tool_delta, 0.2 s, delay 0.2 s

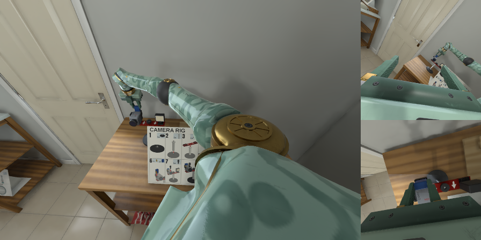R -272 396 641, 1 95 31, 100 1 -6, 31. L -415 303 -154, -27 7 96, 86 -43 28, 110. Base. Head -63 38. Camera 647, 0 62 79, 100 0 0

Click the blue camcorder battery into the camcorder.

R495500517500500500490 L500500500 B500500500 E501500
